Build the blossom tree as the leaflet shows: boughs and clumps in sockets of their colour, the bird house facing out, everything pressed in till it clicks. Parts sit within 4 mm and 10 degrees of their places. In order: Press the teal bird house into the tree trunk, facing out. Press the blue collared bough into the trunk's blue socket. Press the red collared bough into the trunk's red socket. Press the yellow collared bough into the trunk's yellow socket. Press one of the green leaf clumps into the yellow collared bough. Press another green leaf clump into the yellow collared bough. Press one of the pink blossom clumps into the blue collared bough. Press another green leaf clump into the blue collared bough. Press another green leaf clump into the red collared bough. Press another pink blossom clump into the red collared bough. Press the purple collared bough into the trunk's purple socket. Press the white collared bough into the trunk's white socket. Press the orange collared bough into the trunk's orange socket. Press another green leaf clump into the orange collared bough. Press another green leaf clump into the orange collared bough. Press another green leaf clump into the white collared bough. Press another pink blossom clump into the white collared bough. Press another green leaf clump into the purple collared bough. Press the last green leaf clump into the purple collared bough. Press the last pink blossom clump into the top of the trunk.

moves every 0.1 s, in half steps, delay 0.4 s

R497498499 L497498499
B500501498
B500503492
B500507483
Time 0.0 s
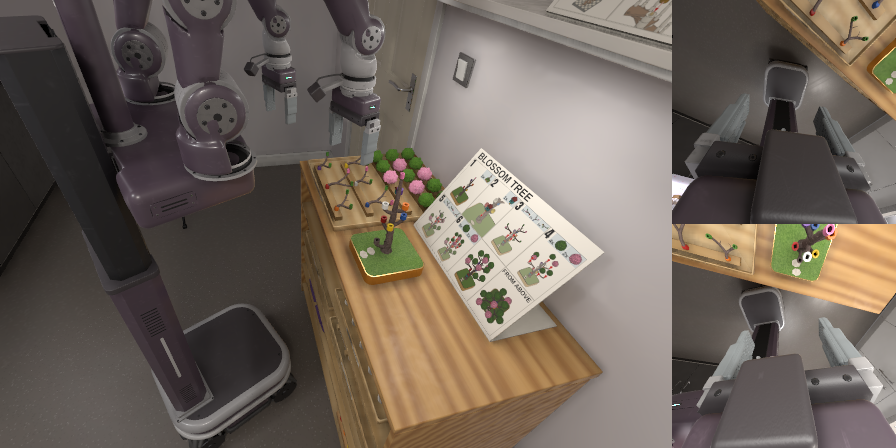C540 R514592420500600500564500423094e471482400 L465602485499600500563501423094e425489474

B500510475
B501513467
B501516459
B501519452
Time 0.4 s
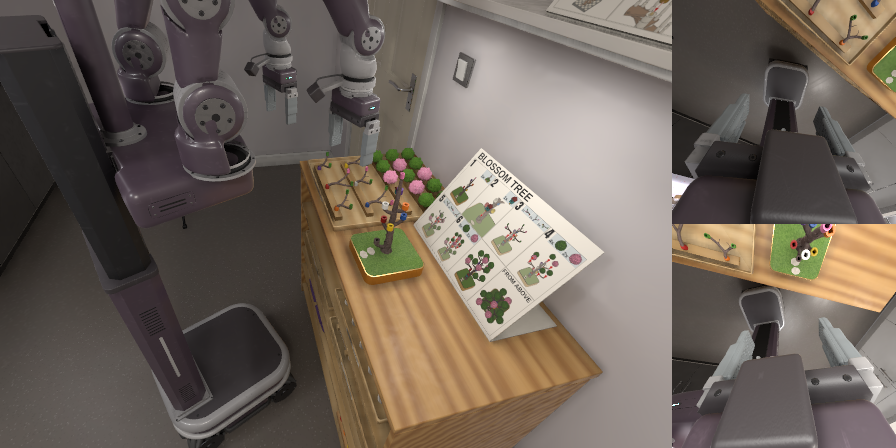C540 R513592418500600500562500422094e469482400 L466602484499600500561501421094e426489474

B501522446
B501524440
B502526434
B502528429
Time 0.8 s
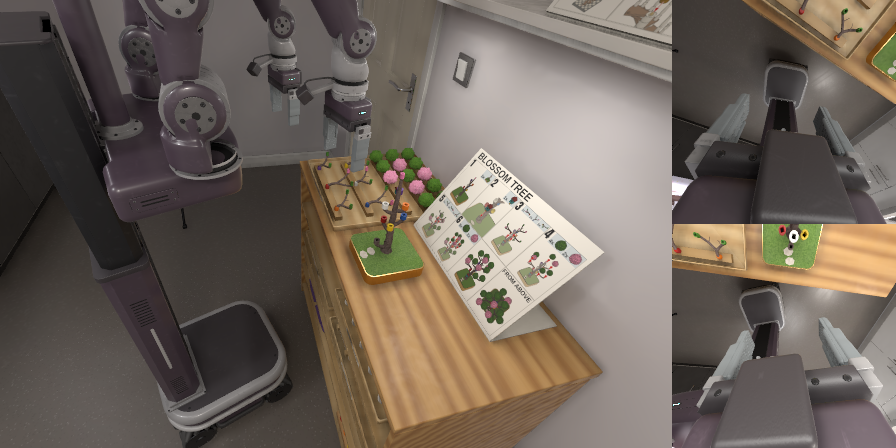C540 R508592411500600500552500415094e463482398 L470602483499600500551501414094e428489478

B502530425
B502530424
B502531421
B503531421
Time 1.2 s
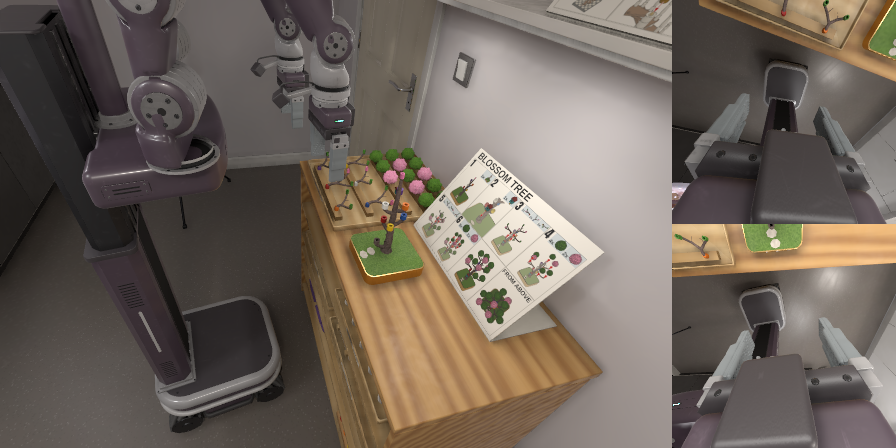C540 R498592400500600500534500406094e451482398 L475602479499600500533501405094e434489482

B503532419
B502531421
B502531421
B502530424
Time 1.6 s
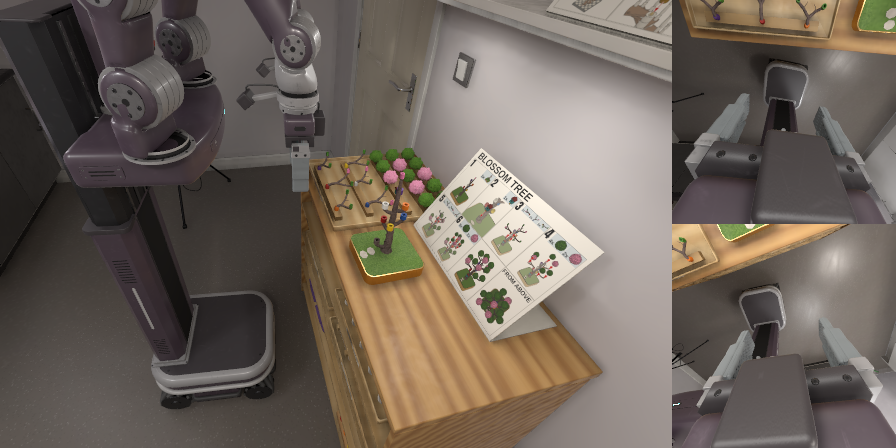C540 R484592391500600500510500400094e437482400 L480602473499600501509501400094e441489486

B502529428
L500500500 B502528431
B502525437
B502522442
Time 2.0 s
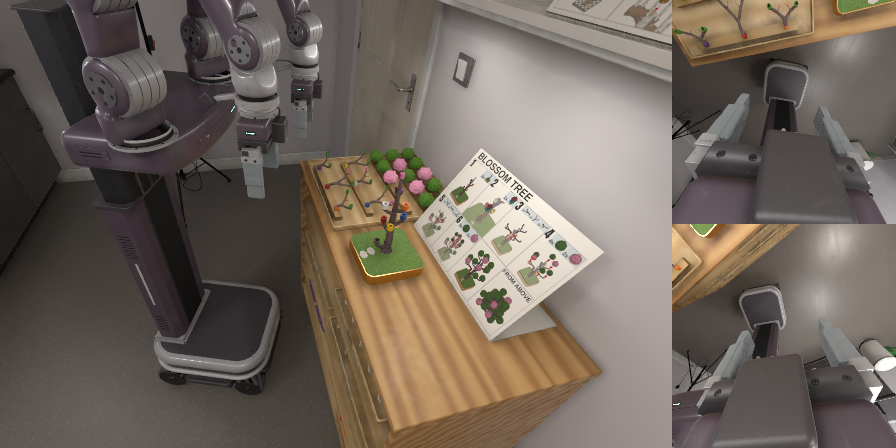C540 R468592386500600500486500401094e425482405 L484602466499600501485501401094e449489488

B501520448
B500518455
B500515462
B501512470
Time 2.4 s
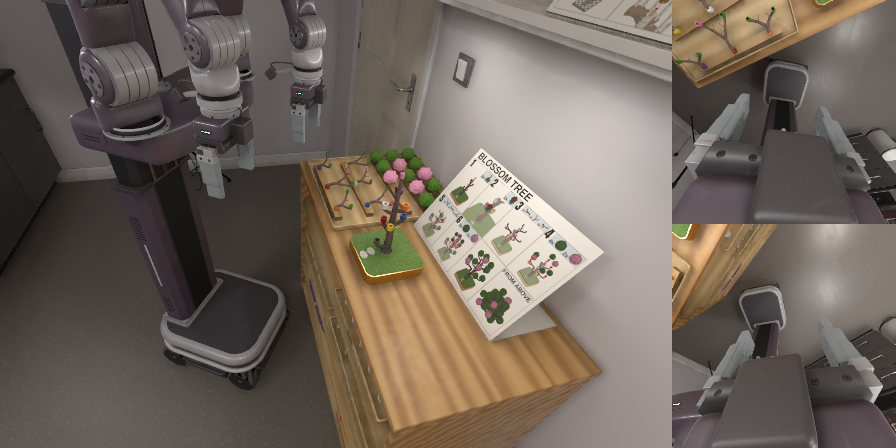C540 R454592385500600500466500406094e416482412 L486602460499600501465500406094e456489488

B501509479
B500505487
B500502494
hold
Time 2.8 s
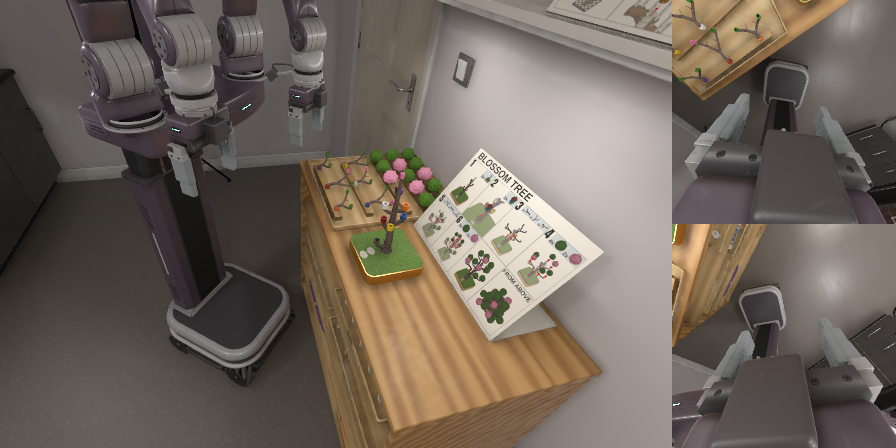C540 R446592385500600500455500411094e411482417 L486602456500600501454501411094e460489488

hold
hold
hold
L522502509498494496500
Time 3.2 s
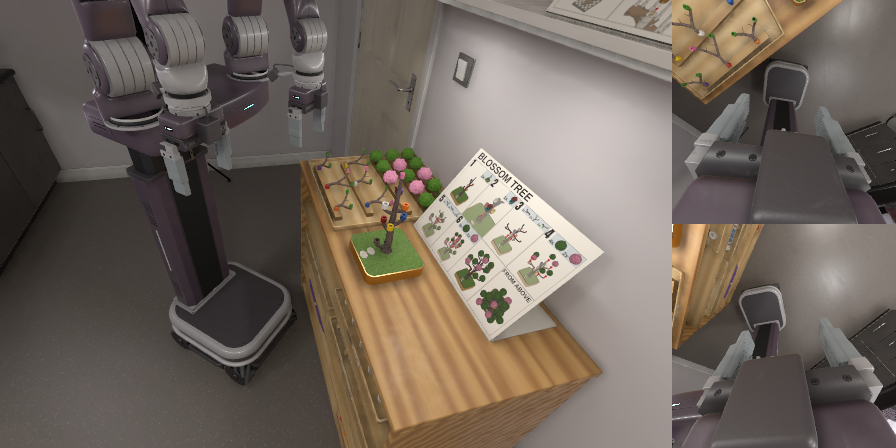C540 R444592385500600500453500412094e410482418 L487602455500600501452501412094e461489487

L549506514496486491500
L574518520495478485500
L591530527495472480495
L599536530497470479500
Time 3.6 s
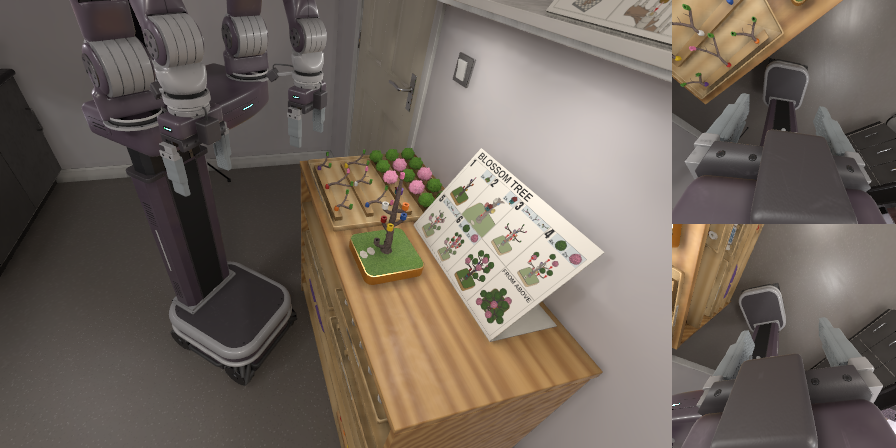C540 R444592385500600500453500412094e410482418 L488603455501600500454501411094e462489488

L600538532498472479479
L598542533500472478500
L594542533502472477469
L593544535502474477500
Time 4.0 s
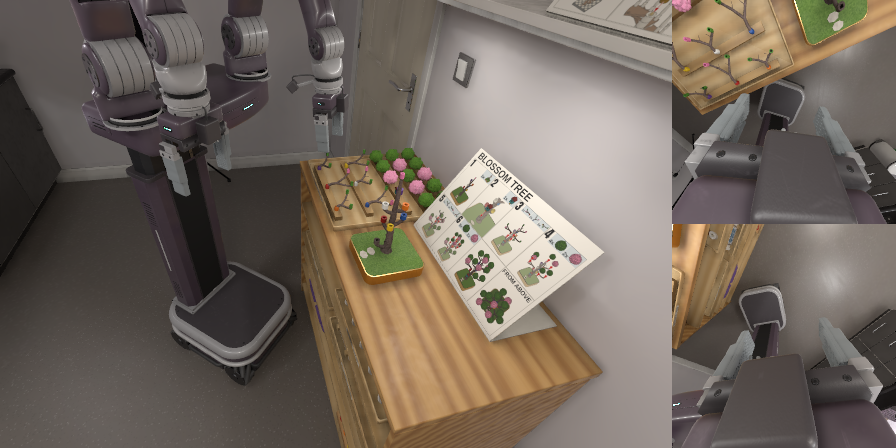C540 R444592385500600500453500412094e410482418 L507609460513599498472502404094e471493487

L591546536502474477484
L585548539501474479500
L581552543501476479500
L575556548498478479500
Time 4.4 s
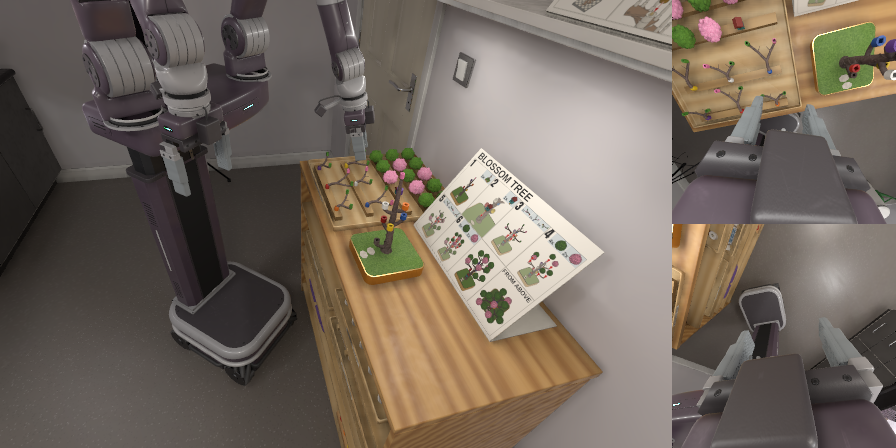C540 R444592385500600500453500412094e410482418 L529619466527596503492505400058e482504486

L568560554498478479500
L555560562498480481500
L545562569497482484497
L535560568497488488497
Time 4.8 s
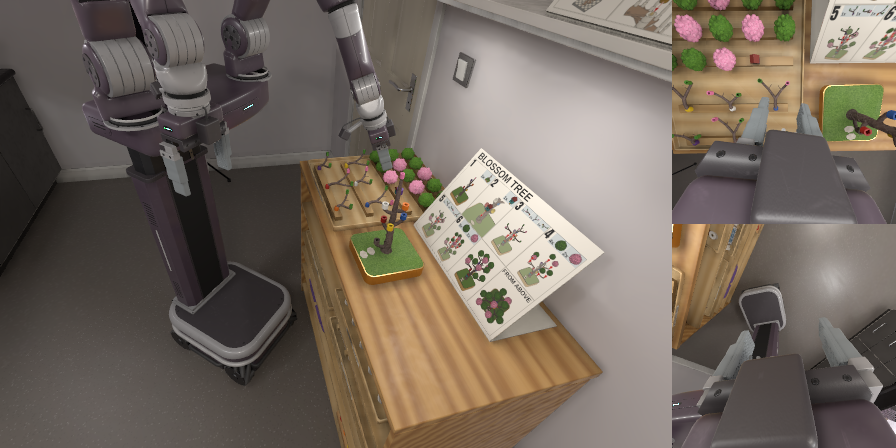C540 R444592385500600500453500412094e410482418 L547632475539592509512505401042e490521489

L524554564498494492500
L516540548
L510526531
L503512516
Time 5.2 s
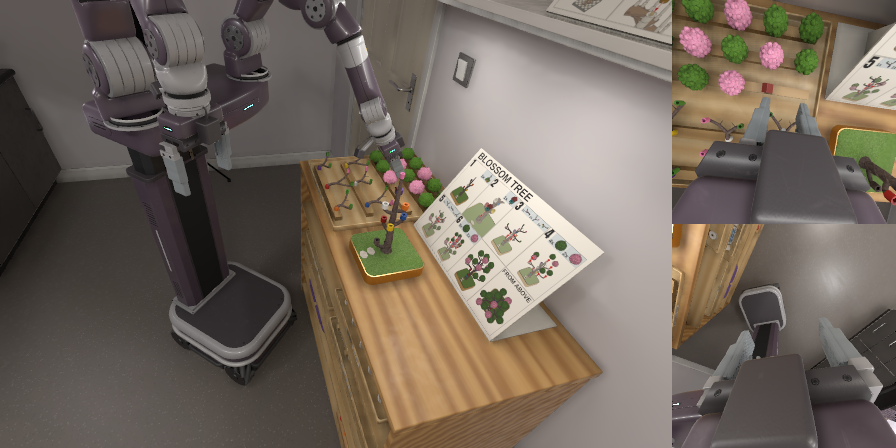C540 R444592385500600500453500412094e410482418 L558646489547588513525501403039e494538496

hold
hold
hold
hold
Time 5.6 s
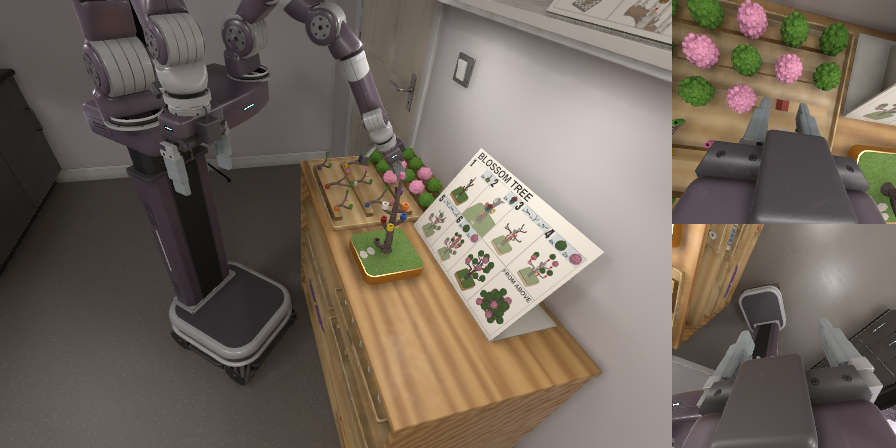C540 R444592385500600500453500412094e410482418 L561653497548587513526500403039e495545500

hold
hold
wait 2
L494512496
L492528493
